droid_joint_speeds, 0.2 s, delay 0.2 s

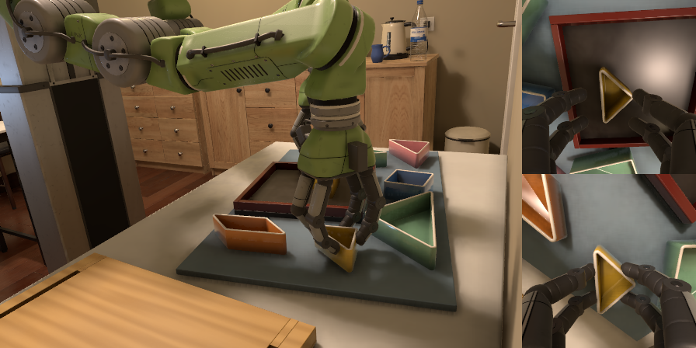R joints -1 45 19 33 140 119 85, 677 -187 49, 0 0 -100, 57 82 0, 25, tips 18 -20 145, 18 21 146, -18 20 146, -18 -20 146. L joints -19 20 47 42 127 139 152, 582 21 87, 1 0 -100, -99 -11 -1, 51, tips 19 34 147, 18 -33 147, -18 -33 146, -18 33 146. Torso joints 637. Base. Camera 858 -658 318, -50 80 -33, 86 50 -9

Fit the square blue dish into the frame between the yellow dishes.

[-0.07, -0.49, 0.74, 0.16, -0.41, 0.65, -0.65, 0.92, 0.000, 0.018, -0.014, 0.000, -0.029, -0.024, 0.000, -0.024, -0.024, 0.000, 0.029, -0.024, 0.12, 0.40, -0.26, -0.31, 0.33, -0.54, -1.37, 0.34, 0.000, 0.000, 0.000, 0.000, 0.000, 0.000, 0.000, 0.000, 0.000, 0.000, 0.000, 0.000, 0.000, 0.000, 0.000, 0.00]
